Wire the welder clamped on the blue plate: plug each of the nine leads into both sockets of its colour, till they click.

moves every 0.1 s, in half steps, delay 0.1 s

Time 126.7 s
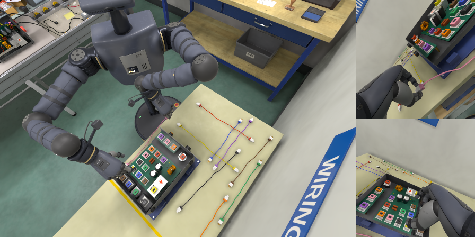C564 R444657281520596521573500431040t515509625i515584625m506544574r490540566l478539559e348641316 L471689345517598505437507578005t516468624i516442625m507455562r490457556l478458550e518609352

R560506536498494501500 L478412456494526502500
R542506524 L476410453492526503500e520444535
R525504514 L475410452492526503500e520450535
R509502506 L475412452492526503500e522460534
L475412452494528505500e523470532
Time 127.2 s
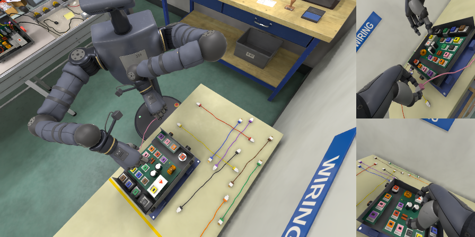C564 R454658287518596521575500433040t515509625i515584625m506544574r490540566l478539559e354640313 L464665332515599495458511590005t516468624i516442625m507455562r490457556l478458550e523595361

L476410453494528505500t500490497e522474531
L480408458492526503500e520476528
L483408463492524503500e517478527
L484406467494524505500e517482527
L487404472495522504500e516484526
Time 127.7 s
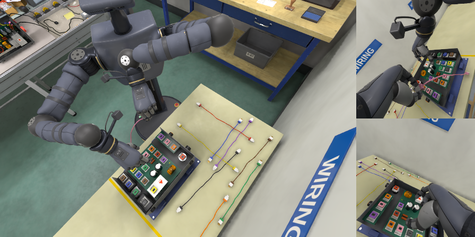C564 R454658287519596521575500433040t515509625i515584625m506544574r490540566l478539559e354640313 L458639320509599486480515597005t516468624i516442625m507455562r490457556l478458550e528588369

L489402478494520502500e511484522
L493402483494520502500e509482523
L496400488495520504500e509482523
L501402492495518504500e511486522
R501500502 L510408493495518504500e511490519
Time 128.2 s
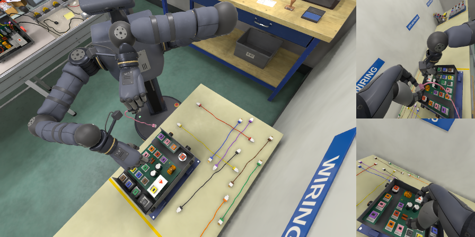C564 R454658286519596521575500433040t515509625i515584625m506544574r490540566l478539559e354640313 L457612315503598481498519598005t515468624i516442625m507455562r490457556l478458550e531584375

L520414490494518502500e517496520
L529422489494520502500e522504516
L540432484495522504500e528512515
L549442479495522504500
L557454476494520502500
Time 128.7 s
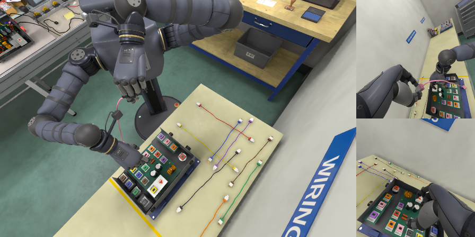C564 R454658287519596521575500433040t515509625i515584625m506544574r490540566l478539559e354640313 L465592311497597476517524596005t515468624i516442625m507455562r490457556l478458550e537585379

L561462476494520502500
L560472474495520504500
L560482474495520504500
L555490477495518504500
L549494479496514501500
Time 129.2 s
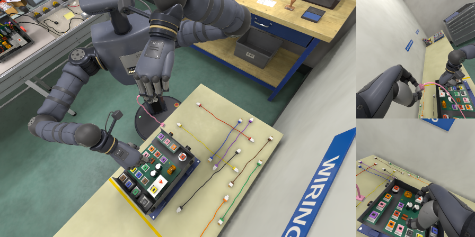C564 R454658287519596521575500433040t515509625i515584625m506544574r490540566l478539559e354640313 L481585304489596473533529590005t515468624i516442625m507455562r490457556l478458550e545593380

L540496484496510501500
L531496488498508501500
L521498492498506501500
L513500493
hold
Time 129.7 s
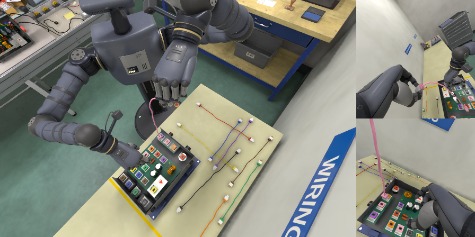C564 R454658287519596521575500433040t515509625i515584625m506544574r490540566l478539559e354640313 L489584301487595472539531587005t515468624i516442625m507455562r490457556l478458550e547597380

hold
hold
hold
hold
hold
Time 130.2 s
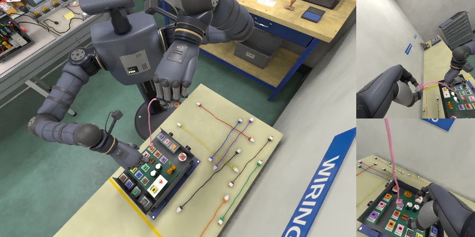C564 R454658287519596521575500433040t515509625i515584625m506544574r490540566l478539559e354640313 L489584301487595471539531587005t515468624i516442625m507455562r490457556l478458550e547597380

hold
hold
hold
hold
hold
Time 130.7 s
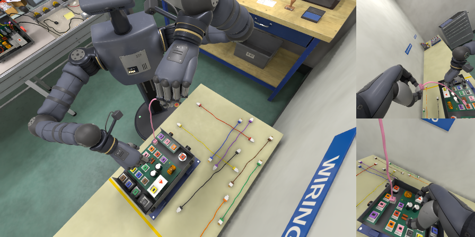C564 R454658287519596521575500433040t515509625i515584625m506544574r490540566l478539559e354640313 L489584301487595471539531587005t515468624i516442625m507455562r490457556l478458550e547597380

hold
hold
hold
hold
hold
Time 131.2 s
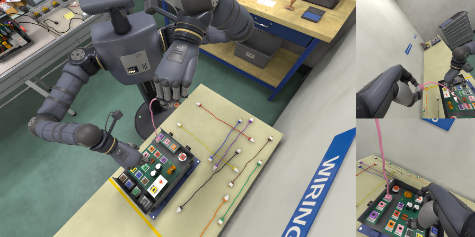C564 R454658287519596521575500433040t515509625i515584625m506544574r490540566l478539559e354640313 L489584301487595471539531587005t515468624i516442625m507455562r490457556l478458550e547597380

hold
hold
hold
hold
hold
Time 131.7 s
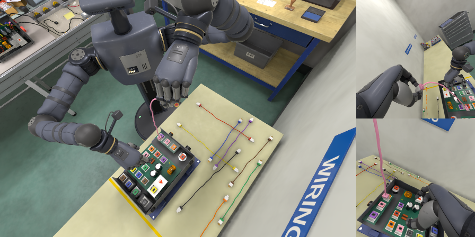C564 R454658287519596521575500433040t515509625i515584625m506544574r490540566l478539559e354640313 L489584301487595471539531587005t515468624i516442625m507455562r490457556l478458550e547597380

hold
hold
hold
hold
hold
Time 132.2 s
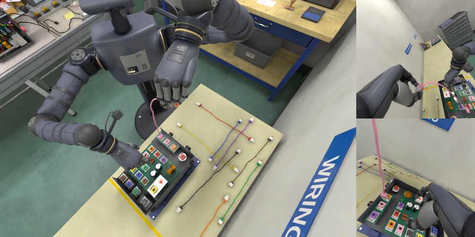C564 R454658287519596521575500433040t515509625i515584625m506544574r490540566l478539559e354640313 L489584301487595471539531587005t515468624i516442625m507455562r490457556l478458550e547597380

hold
hold
hold
hold
hold
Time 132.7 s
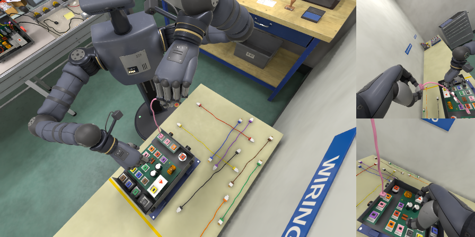C564 R454658287519596521575500433040t515509625i515584625m506544574r490540566l478539559e354640313 L489584301487595471539531587005t515468624i516442625m507455562r490457556l478458550e547597380

hold
hold
hold
hold
hold
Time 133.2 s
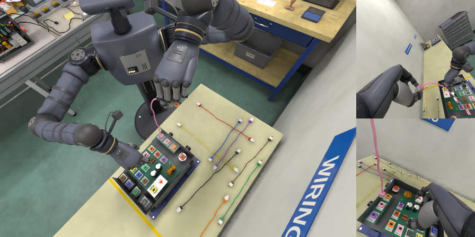C564 R454658287519596521575500433040t515509625i515584625m506544574r490540566l478539559e354640313 L489584301487595471539531587005t515468624i516442625m507455562r490457556l478458550e547597380

hold
hold
hold
R506500508498498501500t500502500i500498500
R513500515t500510500i500489500
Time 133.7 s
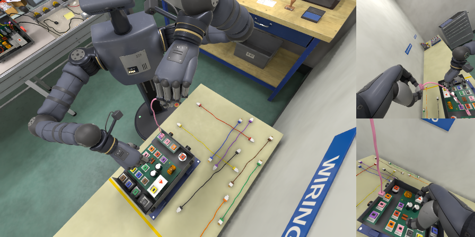C564 R454658287518596521575500434039t515510625i515584625m506544574r490540566l478539559e354640313 L489584301487595471539531587005t515468624i516442625m507455562r490457556l478458550e547597380

R525498528499498498500t500511500i500488500
R536498540499498498500t500510500i500488500
R541500547499496498500t500510500i500495500
R542498548499496498500t500508500i499494500
R541498547499498498500t500504500i499495500
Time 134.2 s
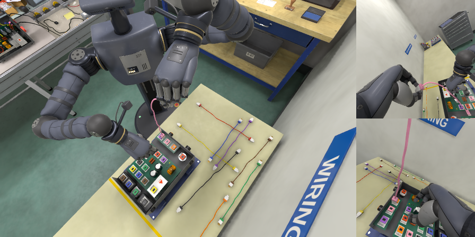C564 R464658297519596520577499436016t515525625i515569626m506544574r490540566l478539559e360640311 L489584301487595471539531587005t515468624i516442625m507455562r490457556l478458550e547597380

R540498545497496500500t500502499i500496499
R532498538t500507498i501492498m500500499r500500498l501500499
R524498530499498498500t500501500i500499500m500499500r500500499l501500500
R514498517r500500501
R506498508m500500501r500500501l500500501
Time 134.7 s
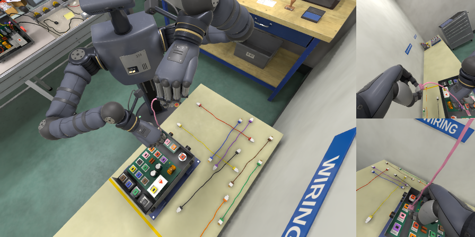C564 R472657306519596519578497438010t515529624i515564625m506543574r490540566l479539559e367640310 L489584301487595471539531587005t515468624i516442625m507455562r490457556l478458550e547597380

hold
hold
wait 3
R501502502500502500500t500506500i500495500
hold
R500502503500502497500t500506500i501494500
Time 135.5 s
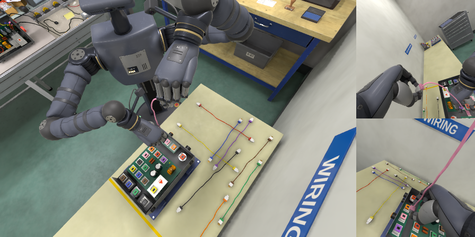C564 R472658307519596519577497437005t515532625i515562626m506543575r490540566l479539560e368640310 L489584301487595471539531587005t515468624i516442625m507455562r490457556l478458550e547597380

Rt500505500i501494500
Rt500505500i501495500
R500500500t500505500i500494500
Rt500505500i500494500
Rt500506500i501494499
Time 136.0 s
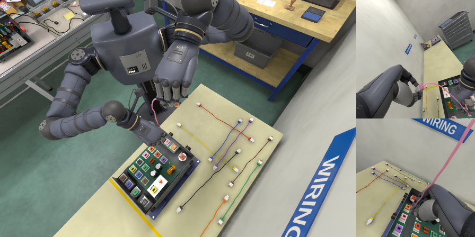C564 R472658307521596519577496436000t515538625i516554626m506543575r490540566l479539560e367640310 L489584301487595471539531587005t515468624i516442625m507455562r490457556l478458550e547597380

Rt500508499i501493498
Rt500507499i501497499
Rt500508497i501492497m500500499r500500499l500500499 L501500502
R500502500t500512495i502487495m500500497r500500497l500500497 L505504504
R501506502501502502500t501515494i503484494 L516518508497500502500e522514521
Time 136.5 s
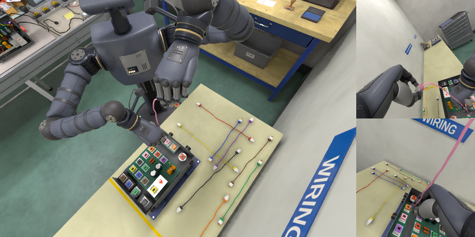C564 R472658307521596519577496436000t516539626i517552626m506543573r490540565l479539558e367640310 L489585301487595471539531587005t515468624i516442625m507455562r490457556l478458550e548597381

R501508502502502503500m500500497r500500497l501501497 L529530513492498503500
R504510502502500503500t500517495m500500497r500500497 L547544520489496505500
R504514502502500503500m500500497r500500497l501501498 L555556525486496508500
R503518500504502505500i500485494m500500497r500500497l500500498 L559564527484496509500
R503518500504502505500m500500497r500500497l500500498 L560566528485496506500
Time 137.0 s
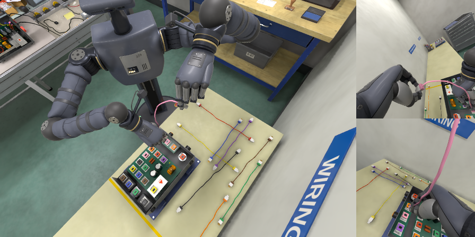C564 R473661307518596521576500435000t517541625i518553626m506544568r490540560l479540554e368641310 L501597306483590460534543584005t515468624i516442625m507455562r490457556l478458550e561611394

R501518502504502505500m500500497l500500498 L560564528485496506500
R500518503504502505500m500500497r500501498l500501498 L559564527486496508500
R501518502504502505500m500500497l500501498 L559564527486496508500
R503518500505502504500m500501498r500501498 L559564527486496508500e519544595
R503518500505502504500m500501498r499501499l500501499 L552556524487496507500
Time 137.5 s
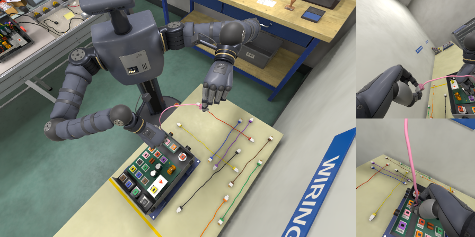C564 R473667308514596525575506434000t515541625i516553626m506544564r490541557l478541551e370643310 L518615313479582447527557578005t515468624i516442625m507455562r490457556l478458550e571627417

R501522502m500501499 L542546521489496505500
R498526501501500502500r500502499 L527532513492498503500
R498526501501500502500 L515518507t500489497i502509497
R499518498r500501499 L506508501498500501500
R500512500
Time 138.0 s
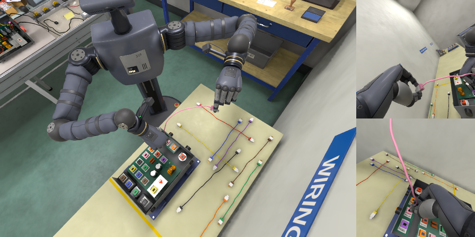C564 R473673308512596526575509434000t515541625i516553626m506545563r490543556l478542551e370646310 L524622316478578442524562574005t515468624i516442625m507455562r490457556l478458550e571631429

hold
hold
hold
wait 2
R499500498503498500500
R500502497506496501500 Lt503490497
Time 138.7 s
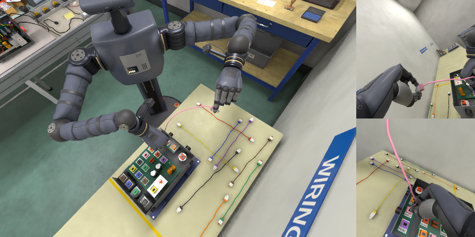C564 R473673308512596527575509434000t515541625i516553626m506545563r490543556l478542551e370646310 L524622316478578442524563574004t514468624i517442625m507455562r490457556l478458550e571631429

R500504497510490503500
R501506494512486503500
R500508493514486505500
R499510496512486503500e509500499
R500510497510490503500
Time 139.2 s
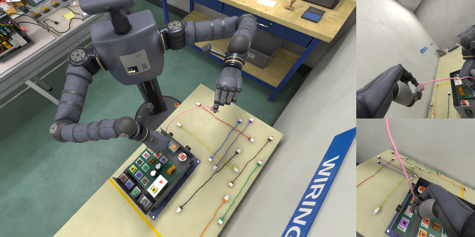C564 R473675307506593537581518443000t515541625i516553626m506545563r490543556l478542551e373647310 L524622316478578442524563574005t515468624i517442625m507455562r490457556l478458550e571631429

R500510497506494501500
R499510498
R497512500
R498516501
R497520502501500502500
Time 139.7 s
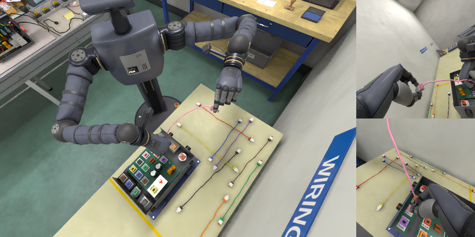C564 R473677307504591541583519448000t516541625i517553626m506545563r490543556l478542551e373648310 L524622316478578441524563574005t515468624i517442625m507455562r490457556l478458550e571631429

R496522501
R494524499
hold
hold
L500500497
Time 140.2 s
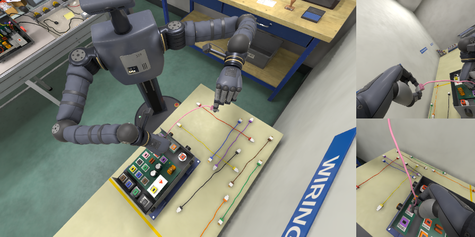C564 R473677307505591541583519448000t516541625i517552626m506545563r490543556l478542551e373648310 L524622316478578441524563574005t515468624i517442625m507455562r490457556l478458550e571631429

hold
hold
R497524502
R497528502
R495534504
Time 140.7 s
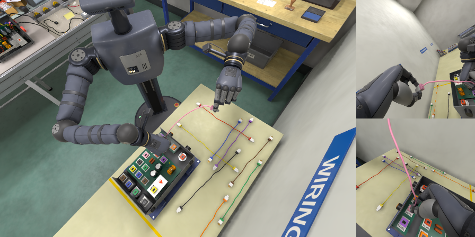C564 R473678307505591541583519448000t516540625i517552626m506545563r490543556l478542551e373649310 L524622316478578441524563574005t515468624i517442625m507455562r490457556l478458550e571631429

R496532501
hold
hold
R496520501
R496510501
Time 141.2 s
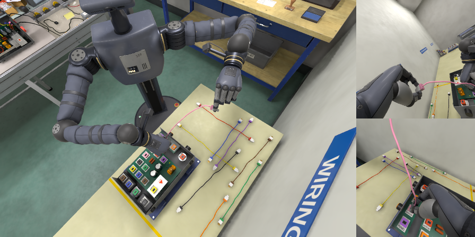C564 R473678307505591541583519448000t516540626i517552626m506545563r490543556l478542551e373649310 L524622316478578441524563574005t515468624i517442625m507455562r490457556l478458550e571631429

R497504500
R497498500
R496498498 Lt503490497i500509497
hold
hold
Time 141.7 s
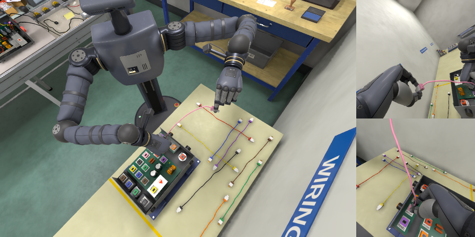C564 R473678307504591541583520448000t516540626i517552626m506545563r490543556l478542551e373649310 L525622316478578442524563574005t517468624i516442625m507455562r490457556l478458550e571631429

hold
R497504500
R497508500
R497516500
R496524501
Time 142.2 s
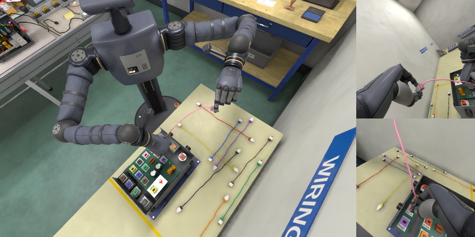C564 R473678307504591541583520448000t516540626i517552626m506545563r490543556l478542551e373649310 L524622316478578441524563574005t517468624i516442625m507455562r490457556l478458550e571631429

R496532501
R496540501
Lt500490497
R494534502
R496522501
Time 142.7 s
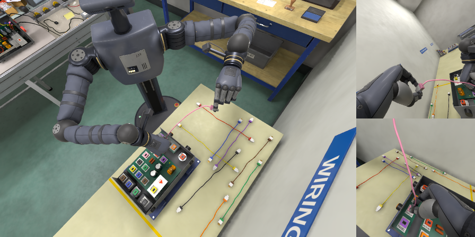C564 R473678307506591541583518447000t516540626i517551625m506545563r490543556l478542551e373650310 L524622317478578441524563574005t516468624i516442625m507455562r490457556l478458550e571631429

R496510501
R497502500
R497498500
R497498500
R497498500
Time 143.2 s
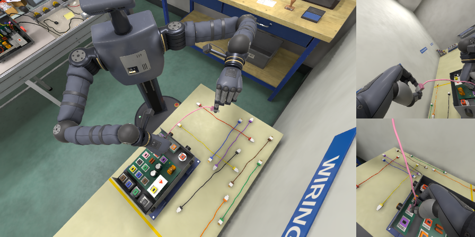C564 R473678307504591541583520448000t516540626i517551626m506545563r490543556l478542551e373649310 L525622316478578442524563574005t516468624i516442625m507455562r490457556l478458550e571631429

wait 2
Rt500513496i502488496m500500501r500500501 L493502497503502500500
Rt500500498i500501499m500499505r500499504l501498502 L488506494506504505500
Rt499486499i498518501m500499509r500498509l501499505 L478512486511510509500
Rt499482499i498522500m500501507r500499506l501498505 L467520482517514513500
R496498498t500483499i499522498m500500506r500500502l500499503 L461524476522516516500
